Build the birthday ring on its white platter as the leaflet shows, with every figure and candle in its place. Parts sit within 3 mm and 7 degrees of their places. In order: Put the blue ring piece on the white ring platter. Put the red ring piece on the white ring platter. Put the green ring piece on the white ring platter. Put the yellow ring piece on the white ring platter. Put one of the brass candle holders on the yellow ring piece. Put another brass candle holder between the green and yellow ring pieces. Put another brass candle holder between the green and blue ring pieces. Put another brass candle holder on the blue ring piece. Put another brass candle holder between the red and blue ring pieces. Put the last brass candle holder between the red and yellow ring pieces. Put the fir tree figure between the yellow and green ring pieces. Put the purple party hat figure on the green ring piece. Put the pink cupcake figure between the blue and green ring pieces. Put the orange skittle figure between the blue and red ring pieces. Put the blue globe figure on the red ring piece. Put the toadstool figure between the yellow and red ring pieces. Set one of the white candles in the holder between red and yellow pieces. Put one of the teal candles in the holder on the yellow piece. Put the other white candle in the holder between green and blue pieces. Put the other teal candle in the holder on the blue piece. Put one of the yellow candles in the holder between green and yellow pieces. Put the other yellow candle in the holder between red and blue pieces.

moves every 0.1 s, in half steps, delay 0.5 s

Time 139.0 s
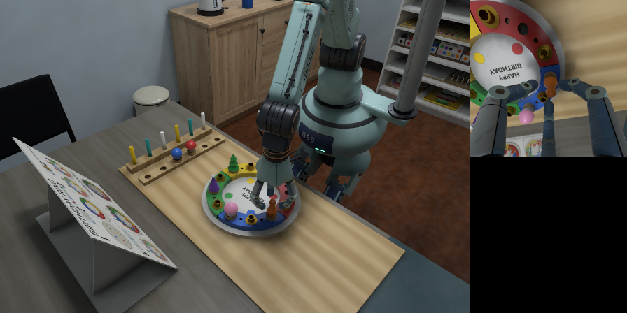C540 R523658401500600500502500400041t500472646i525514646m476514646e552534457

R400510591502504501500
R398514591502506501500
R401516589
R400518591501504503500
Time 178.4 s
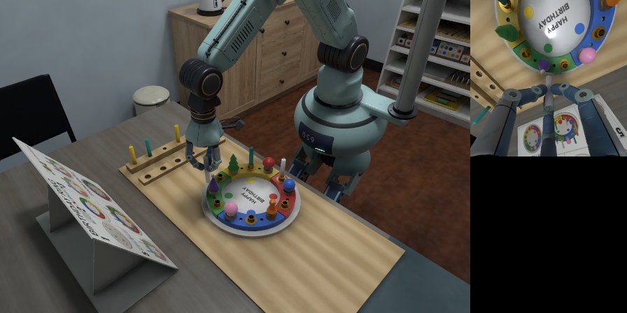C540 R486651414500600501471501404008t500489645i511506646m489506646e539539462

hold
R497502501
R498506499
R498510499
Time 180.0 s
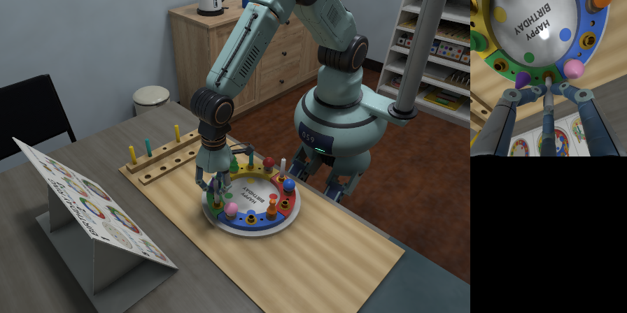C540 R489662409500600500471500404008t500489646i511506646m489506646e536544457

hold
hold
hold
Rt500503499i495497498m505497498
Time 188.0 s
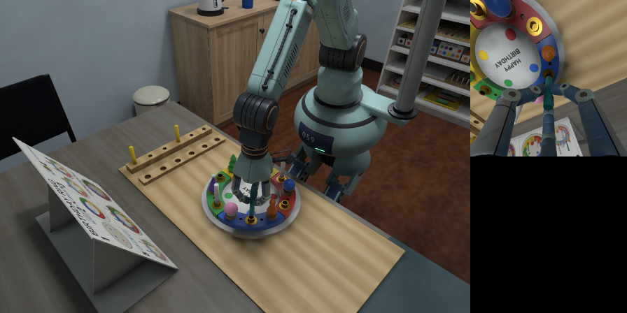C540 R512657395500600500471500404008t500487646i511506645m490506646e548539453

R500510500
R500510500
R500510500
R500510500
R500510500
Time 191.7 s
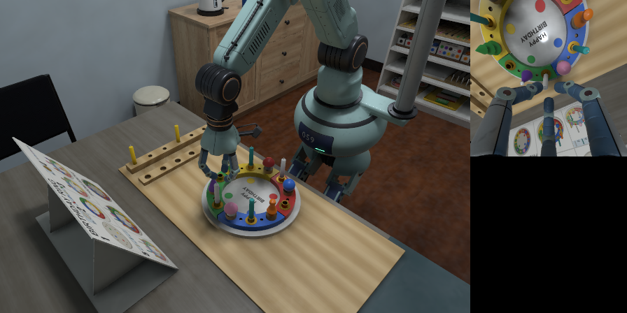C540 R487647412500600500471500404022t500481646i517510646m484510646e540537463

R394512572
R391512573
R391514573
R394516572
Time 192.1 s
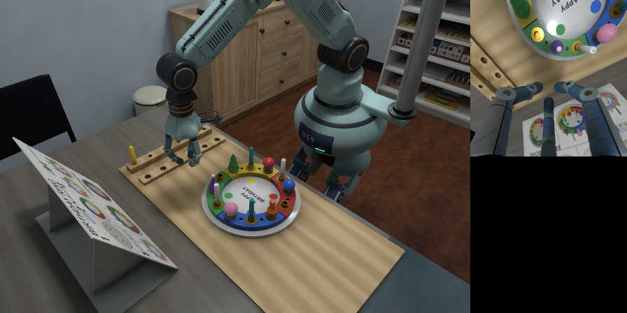C540 R463649429501600500471500404022t500481646i517510646m484510646e528544468

R402518567
R418520555
R441522539
R465522522
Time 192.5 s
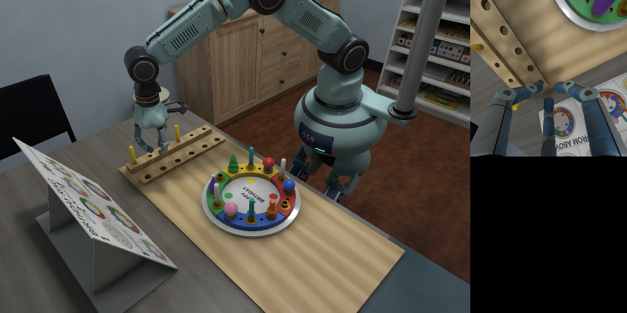C540 R440652444501600500471500404022t500481646i517510646m484510646e514556474

R484516510
hold
hold
hold
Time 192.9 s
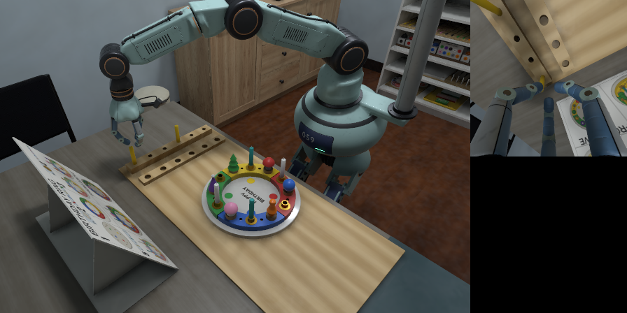C540 R422656457501600500471500404022t500481646i517510646m484510646e503573480

hold
hold
R501498498
hold
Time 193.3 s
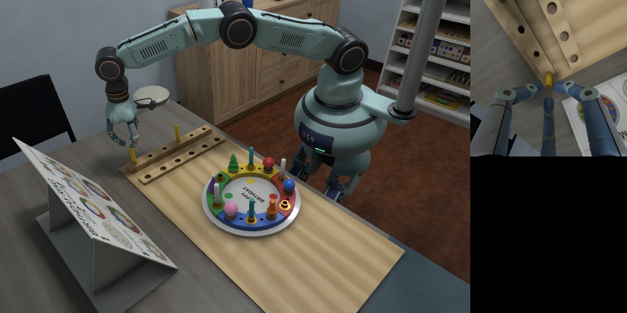C540 R420658458500600500471500404022t500481646i517510646m484510646e502577481

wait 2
R498516499
R497532501
R497544501
R498552499m499500500
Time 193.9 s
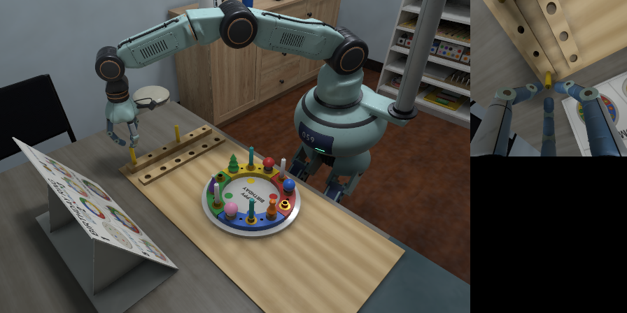C540 R420658458500600500471500404022t500481646i517510646m484510646e502576480

R501544498t500503499i496498499m503498499
R500528500t500504500i497498500m503498500
R500512500i497498501m503498501
Rt500503501i497498501m502499501
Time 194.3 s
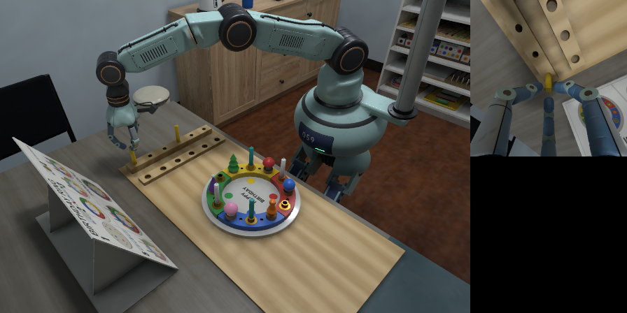C540 R419664458500600500471500404022t500481646i517510646m484510646e501580480

Rt500504500i496498500m503498500
Rt500504500i495497500m504497500
Rt500504500m504497500
Rt500502499i496498498m503498498
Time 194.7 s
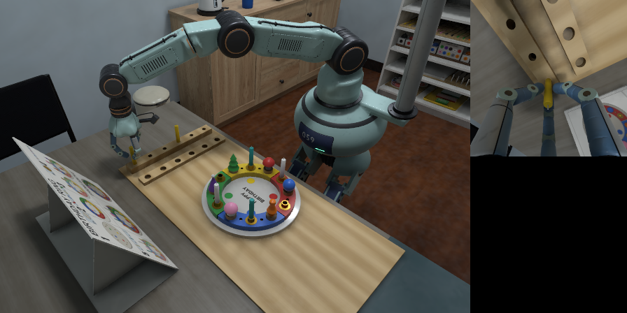C540 R419670458500600500471500404016t500484646i514508646m486508646e500583480

Rt500505497i492496495m507496495
R500498500t500508495i490494493m510495493
R500484500
R500464500
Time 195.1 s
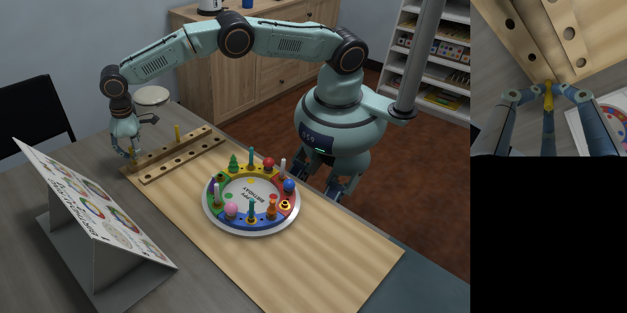C540 R419671458500600500471500404010t500487647i511506648m488507647e500583480

R507438498
R523420493m509495495
R563426481
R606446468
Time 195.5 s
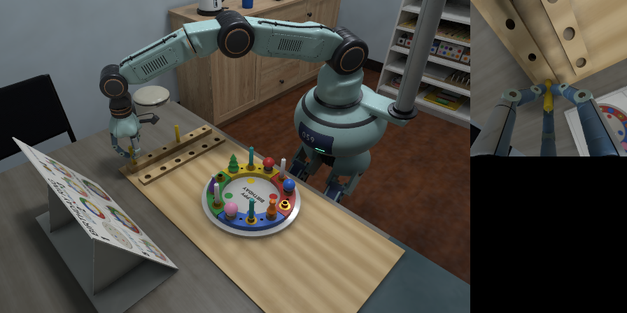C540 R419669458500600500471500404008t500488646i510506646m489506646e500582480

R629468461
R634486458
R634498458
R636504459
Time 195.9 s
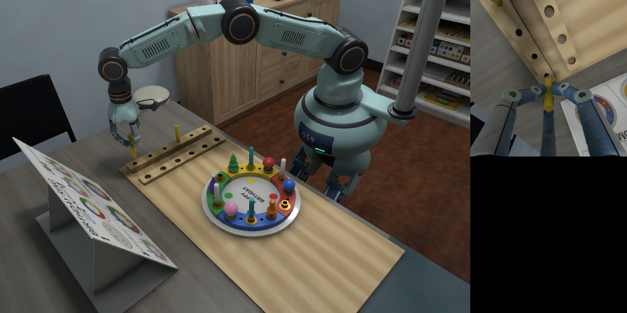C540 R423656457500600500471500404008t500488646i510506646m489506646e503573480

R636510459
R632512457
R609516464
R587520474
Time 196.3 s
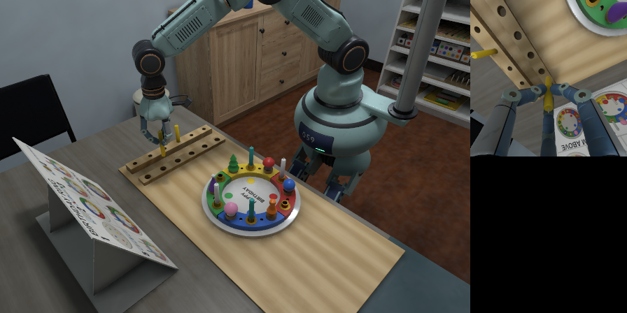C540 R454650447499600500471500404008t500488646i510506646m489506646e524543476

R556522483
R528520490499500497500
R509512497
R503504499
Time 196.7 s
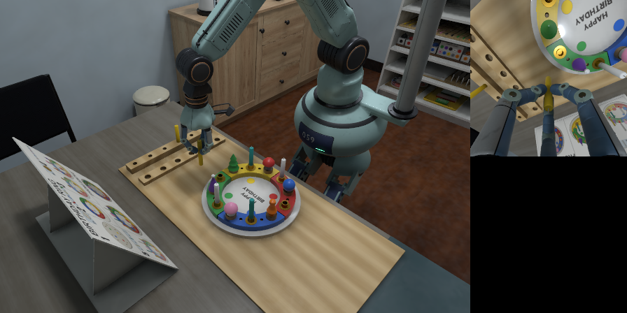C540 R482653439499600500471500404008t500488646i510506646m489506646e538533473

hold
hold
R500502500
R502504501
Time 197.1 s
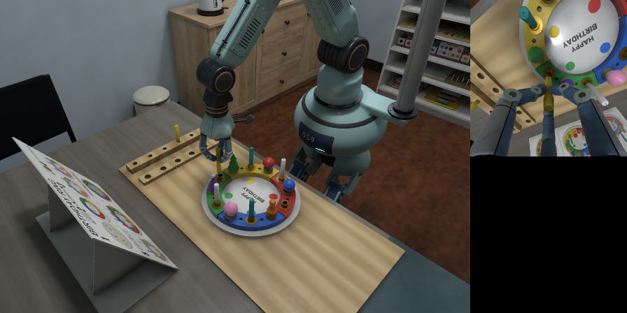C540 R490657436500600500471500404008t500488646i510506646m489506646e541532472

R503508499
R501510498
R500512500
R500510500
R500510500
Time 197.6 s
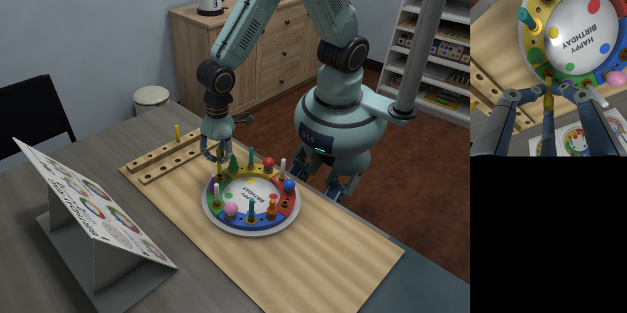C540 R490657436500600500471500404008t500488646i510506646m489506646e540532472

R500510500
R500512500
R500512500
R500510500
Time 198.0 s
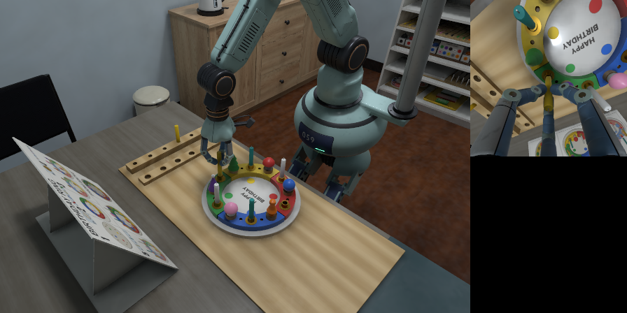C540 R490659436500600500471500404008t500488646i510506646m489506646e539533471

R500510500
R500510500
R500510500
R500510500
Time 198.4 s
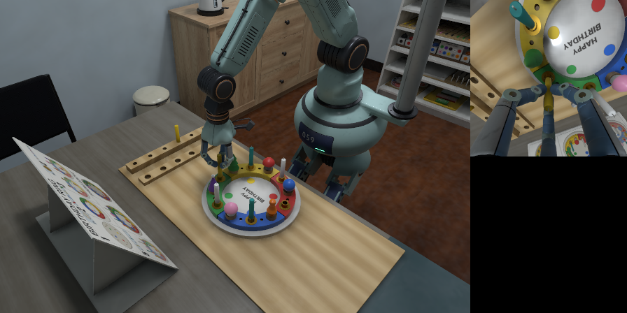C540 R490662436500600500471500404008t500488646i510506646m489506646e538535470

R500506500
hold
hold
Rt500504498i495497497m504497498
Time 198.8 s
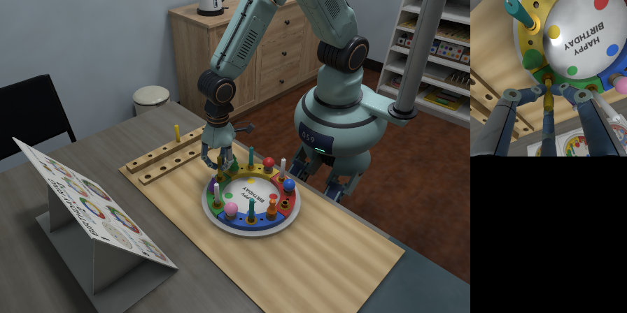C540 R490664436500600500471500404008t500488646i510506646m489506646e537536469

Rt500501500i499500500m501500500
Rt500498500i502501500m498501500
Rt500496500i504502500m497502500
Rt500495500m496502500
Ri504502500
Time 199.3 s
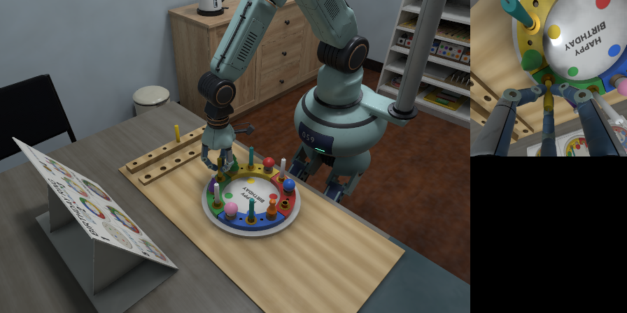C540 R490665436500600500471500404008t500488646i510506646m489506646e537536469

Rt500497500i503502500m498501500
hold
R500492500i502501500
R500478500
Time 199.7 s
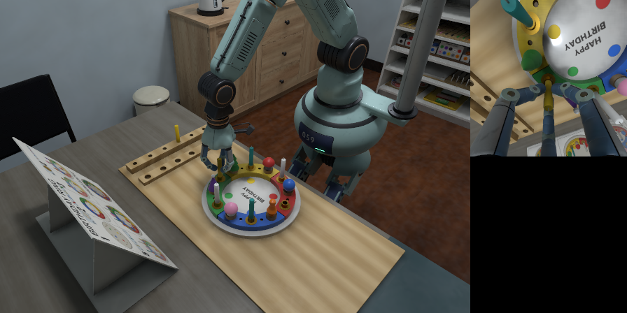C540 R490665436500600500471500404016t500484646i513508646m486508646e537536469

R499456502
R498432506t500499500
R480426527
R455440561m499501500
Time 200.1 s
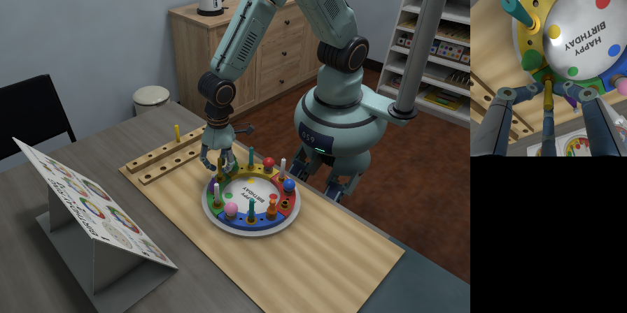C540 R490664436500600500471500404021t500481646i516509646m484509646e537536469

R436464586
R425488597
R424506601
R424516601
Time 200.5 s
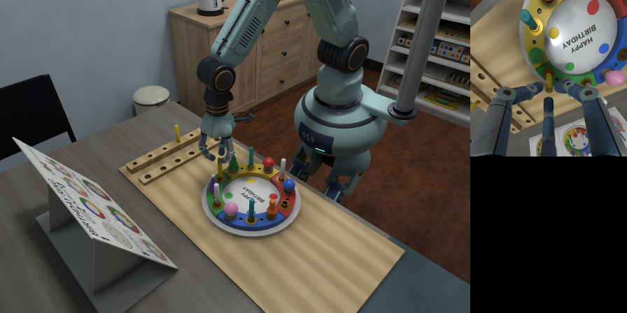C540 R488651439500600500471500404022t500481646i517510646m484509646e542530475

R425520599
R424524601
R431528593
R444528574
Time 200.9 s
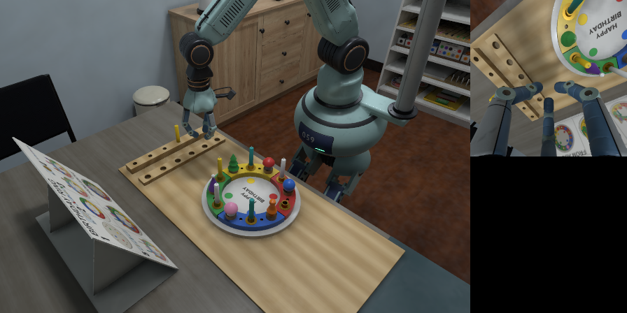C540 R473647459501600499471500404023t500480646i517510646m483510646e537530482

R462526551
R479524527
R490520511
hold
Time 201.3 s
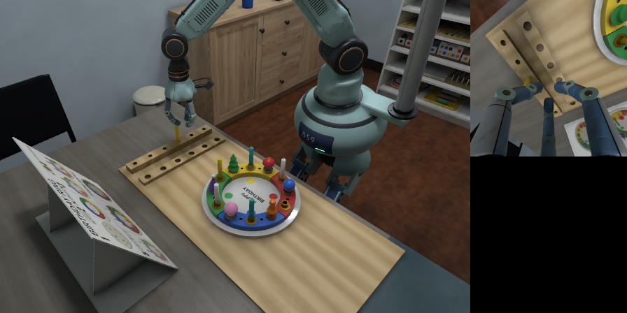C540 R457652480501600499471500404023t500480646i517510646m483510646e526537489

hold
hold
R500514500
R500530500
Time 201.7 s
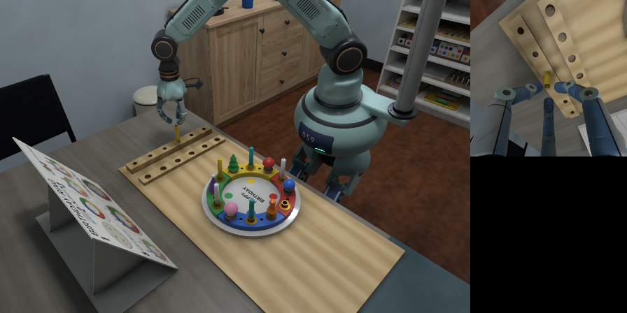C540 R451657488501600500471500404023t500480646i517510646m483510646e520541492

R500546500
R500552500
R500544500t500503499i496498498m503498498
R500528500t500504500i497498500m503498500
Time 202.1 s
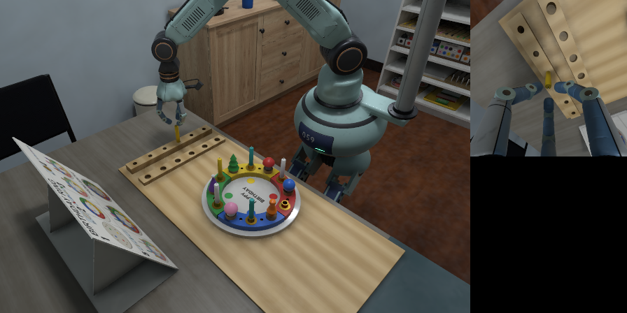C540 R451659488500600500471500404023t500480646i517510646m483510646e520542492

R500512500i497498501m502498501
Rt500503501i498499501m501499501
R500500500t500504501i497498501m503498501
Rt500504500i496498500m504498500
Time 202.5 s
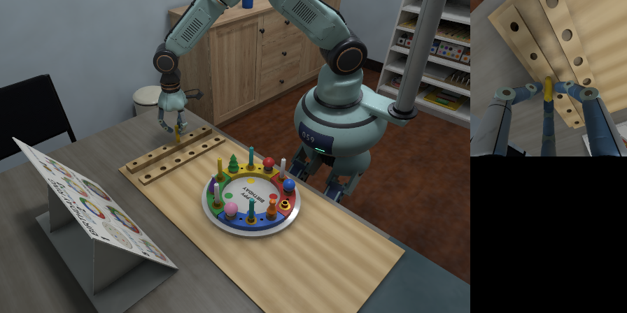C540 R451669488501600500471500404022t500481646i516509646m484510646e515547492

Rt500504500i496498500m504498500
Rt500501499i498499499m501499499
Rt500504498i494497497m505497497
Rt500507496i491494494m509495494
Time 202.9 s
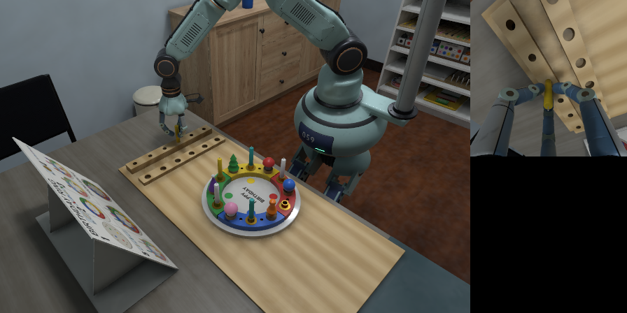C540 R451670488500600500471500404015t500486647i513507647m486508646e515548491

Rt500509496i489494494m511494494
R500498500t500508496i490494494
R500484500m510495495
R502464501
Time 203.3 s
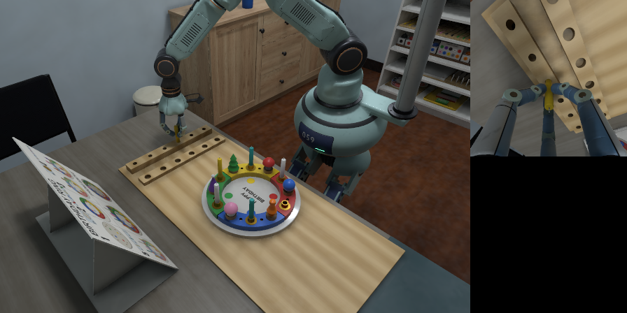C540 R451670488500600500471500404010t500488646i511506647m488507646e515548491

R506436494
R518416483
R544410458
R571420433
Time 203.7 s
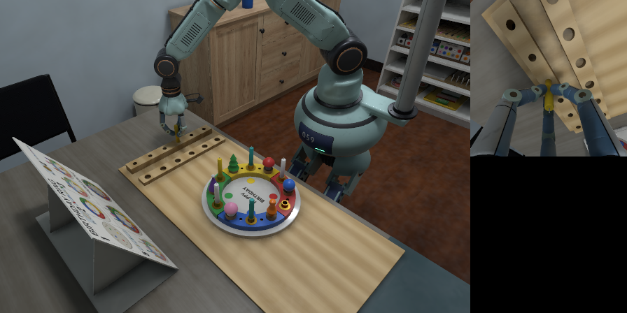C540 R451669488500600500471500404008t500489646i510506646m488506646e515547492

R589444416
R598468408
R601484405
R602494401
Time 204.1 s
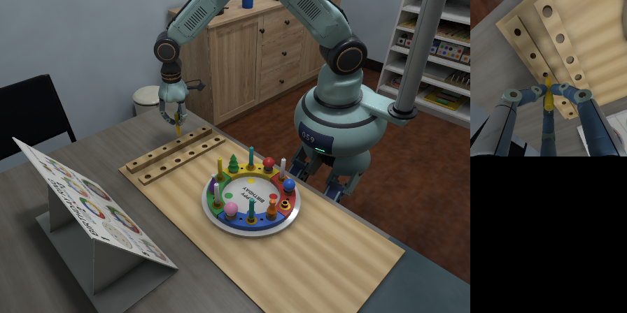C540 R456652483500600500471500404008t500489646i510506646m488506646e525537490

R602500403
R604506402
R602508401
R602510401
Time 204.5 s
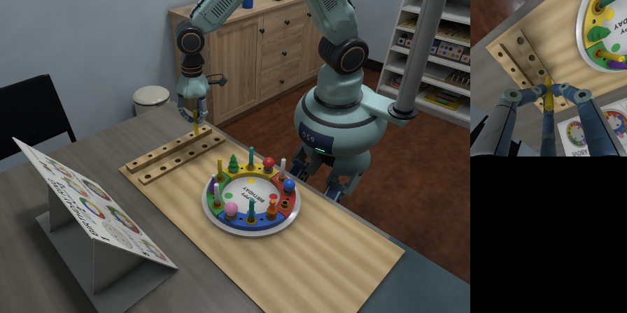C540 R474644467499600500471500404008t500489646i510506646m489506646e538528486

R602514401
R602516401
R602520403
R599526404
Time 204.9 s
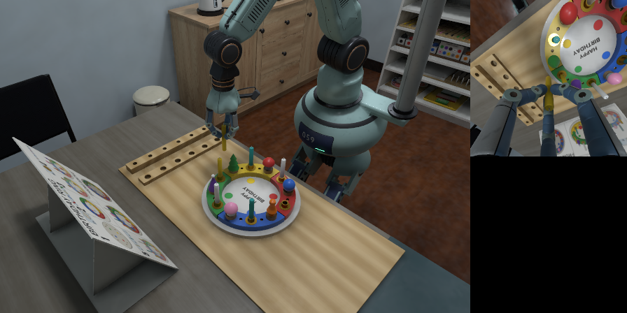C540 R499644443499600501471500404008t500489646i510506646m489506646e552523480

R584532418
R562536440
R535536465
R516532484
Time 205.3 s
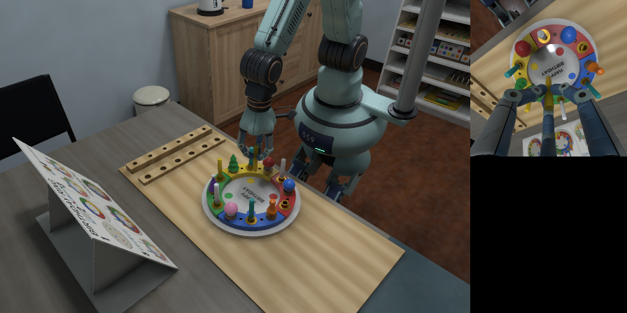C540 R521647422499600501471501404008t500489646i510506646m489506646e558523473

R504518495
hold
R499502502
hold
